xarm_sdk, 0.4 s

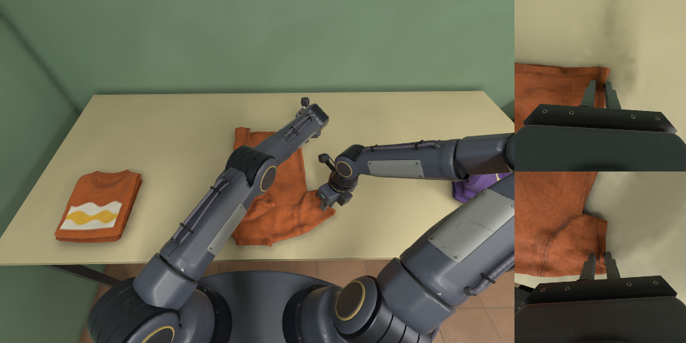R 386 -228 14, -3 5 -100, 51 -86 -5, 18. L 692 -164 17, 50 5 -86, 0 -100 -6, 17. Base. Head 0 54. Camera 45 -2 681, 58 0 -81, 0 -100 0
right.set_servo_cartesian([386.0, -228.0, 13.6, -176.9, -0.1, 30.5])
right.set_gripper_position(139)
left.set_servo_cartesian([692.0, -164.3, 16.6, -176.2, -30.3, -1.7])
left.set_gripper_position(132)
base.move(0.0, 0.0, 0.0)
head.move(-0.1, 54.4)

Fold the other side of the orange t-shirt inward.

right.set_servo_cartesian([382.7, -223.6, 11.9, -177.2, 0.2, 30.5])
right.set_gripper_position(72)
left.set_servo_cartesian([691.2, -157.9, 12.7, -176.3, -30.1, -1.6])
left.set_gripper_position(77)
head.move(-0.1, 54.3)
